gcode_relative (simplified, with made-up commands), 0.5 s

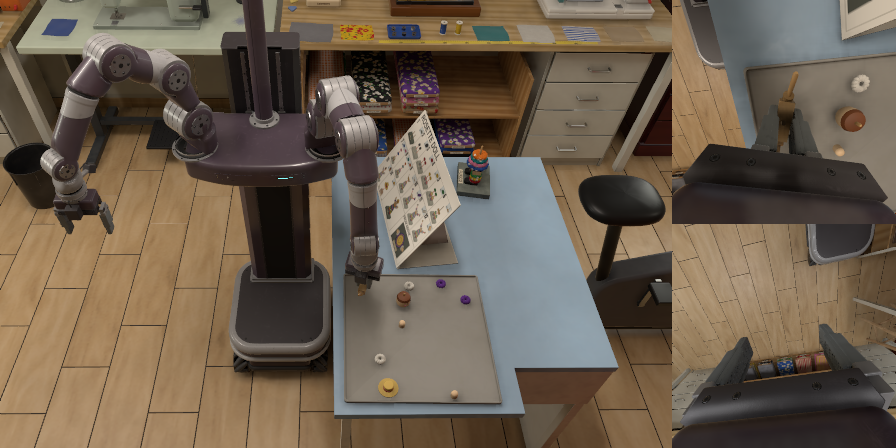R 323 -433 247, 0 0 -100, 0 100 0, 94. L 369 292 70, -18 6 -98, 29 96 0, 19. Base. Camera 1305 183 1374, -66 2 -75, 1 100 1

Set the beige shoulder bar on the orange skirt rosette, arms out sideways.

T1 G91 G1 X-0.1 Y0.3 Z0.2
T2 G91 G1 X-55.4 Y64.1 Z78.8 A0.7 B-1.2 C0.5 S9.4
